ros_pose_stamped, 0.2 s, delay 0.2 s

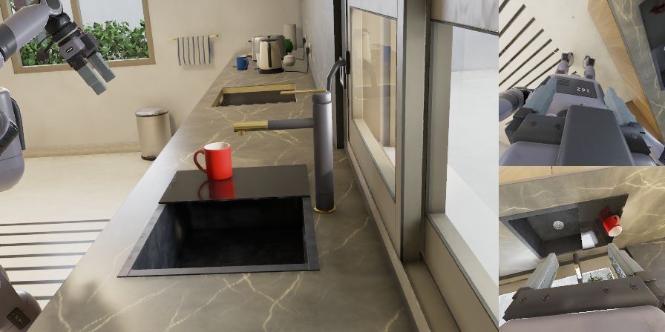R 278 -428 1264, 45 -23 -86, 63 76 13, 94. L 279 -16 1362, 0 0 -100, 0 -100 0, 94. Camera -317 -1657 1449, 61 73 -31, 75 -66 -7
right_pose: {position: {x: 0.2779, y: -0.4280, z: 1.2644}, orientation: {x: 0.344, y: 0.902, z: -0.026, w: 0.259}}
right_gripper: {position: 0.0940}
left_pose: {position: {x: 0.2793, y: -0.0163, z: 1.3618}, orientation: {x: 1.000, y: 0.001, z: 0.000, w: 0.002}}
left_gripper: {position: 0.0940}

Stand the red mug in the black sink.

right_pose: {position: {x: 0.3091, y: -0.4675, z: 1.2189}, orientation: {x: 0.472, y: 0.795, z: 0.078, w: 0.372}}
left_pose: {position: {x: 0.2792, y: -0.0164, z: 1.3618}, orientation: {x: 1.000, y: 0.001, z: 0.000, w: 0.001}}
